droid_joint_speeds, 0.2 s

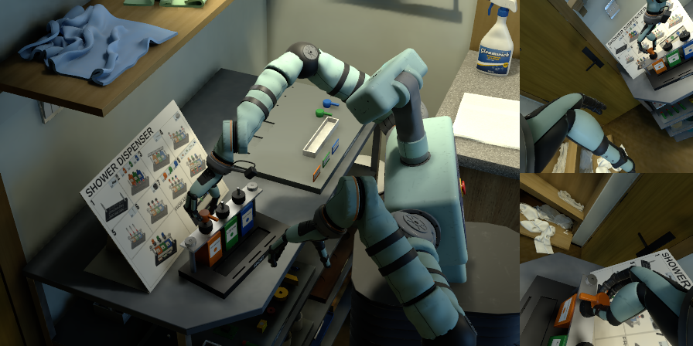R joints 136 32 -104 85 116 -52 60, 556 100 165, -3 0 -100, 81 58 -2, 18, tips 13 25 104, 20 55 105, 4 57 105. L joints 130 131 -62 128 156 -120 73, 302 384 315, 0 0 -100, -100 0 0, 81, tips 13 10 103, 18 -89 104, 3 -90 105. Torso joints 159. Base. Camera 203 1411 1329, 13 -78 -61, -99 -15 -2

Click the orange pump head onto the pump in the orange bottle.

[-0.01, 0.00, 0.00, 0.00, -0.01, 0.01, 0.00, 0.94, -0.012, -0.122, 0.059, 0.009, 0.061, 0.021, 0.000, 0.065, 0.027, 0.00, 0.00, 0.00, 0.00, 0.00, 0.00, 0.00, 0.00, 0.000, 0.000, 0.000, 0.000, 0.000, 0.000, 0.000, 0.000, 0.000, 0.000, 0.000, 0.000, 0.00]
